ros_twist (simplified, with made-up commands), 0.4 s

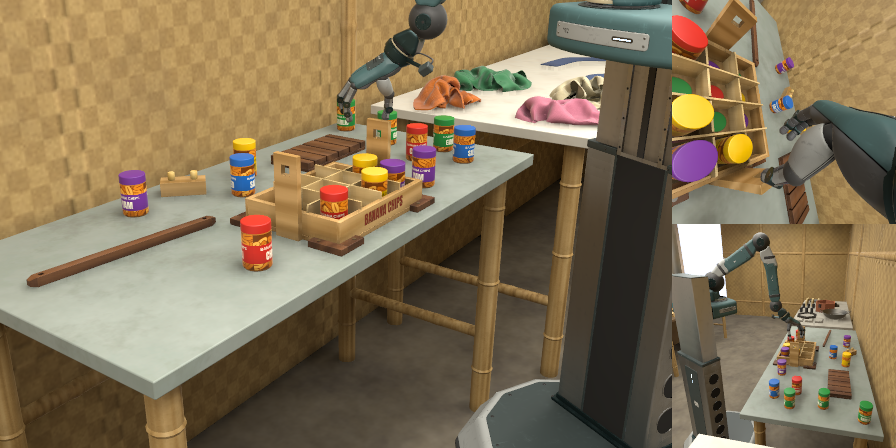R 373 -356 188, -13 -28 -95, 90 -43 0, 61, tips 15 9 124, 21 85 125, 4 85 125. Base. Camera 1158 1019 572, -43 -83 -37, -89 46 -1

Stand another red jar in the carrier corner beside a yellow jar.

twist: {linear: {x: -0.162, y: -0.123, z: 0.041}, angular: {x: -0.02, y: 0.00, z: -0.40}}
gripper: {position: 0.061}
thumb: {thumb_x: 0.000, thumb_y: 0.000, thumb_z: 0.000}
index: {index_x: 0.000, index_y: 0.000, index_z: 0.000}
middle: {middle_x: 0.000, middle_y: 0.000, middle_z: 0.000}
cmd_vel: {linear: {x: 0.000, y: 0.000}, angular: {z: 0.000}}
